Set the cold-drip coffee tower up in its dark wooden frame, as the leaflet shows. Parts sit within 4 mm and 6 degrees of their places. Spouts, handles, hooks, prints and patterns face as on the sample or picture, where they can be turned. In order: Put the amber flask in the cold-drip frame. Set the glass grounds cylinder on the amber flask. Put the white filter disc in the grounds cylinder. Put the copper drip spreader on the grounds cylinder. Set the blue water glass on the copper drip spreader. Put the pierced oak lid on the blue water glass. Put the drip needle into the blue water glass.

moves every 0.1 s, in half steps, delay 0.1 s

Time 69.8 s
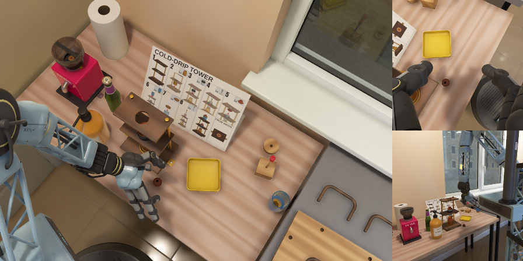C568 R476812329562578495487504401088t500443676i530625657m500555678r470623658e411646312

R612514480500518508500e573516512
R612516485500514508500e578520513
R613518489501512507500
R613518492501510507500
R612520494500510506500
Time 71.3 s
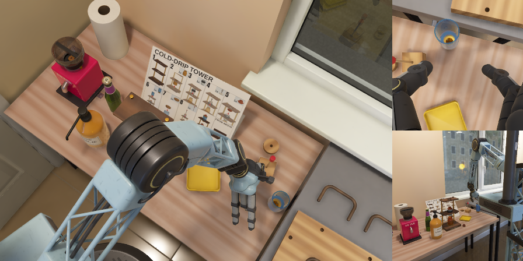C568 R562827325545588481462500408088t500443676i530625657m500555678r470623658e482668306

R555512507501500501500
R537508506
R518504502
hold
hold
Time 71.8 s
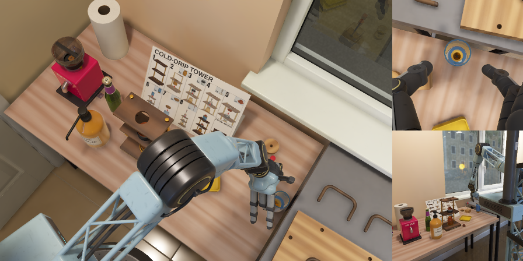C568 R576831326543588482461500408088t500443676i530625657m500555678r470623658e492675301

hold
R506512497t500501500m500498500
R513526496
R520540492t500505500i500498501m500492500r500499500
R523546489t500502500i500500499m500498500r500501498
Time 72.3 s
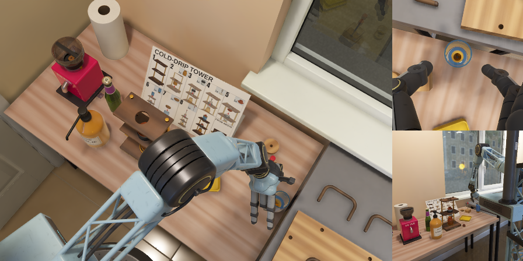C568 R578834326544588482462500408086t500443676i530625657m500553678r470623658e495679302

R521546487t500503500i500500499m500495500r500501498
R521542490t500508499i500495505m500489499r500500499
R518532493t500502500i500501499m500497500r500505495e511530511
R513528493t500504500m500496500
R510522496t500505500m500496500r500508493
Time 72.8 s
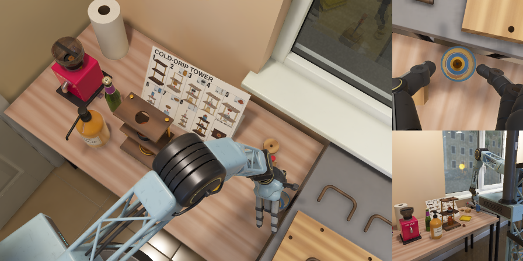C568 R583844323543588482461500408071t500449676i530622660m500544678r470617663e499688304

R509520497t500505500m500495500
R506512497t500505500m500495500
Rt500505500m500501500
Rt500505500
Rt500503499i500505496m500495499r500503498
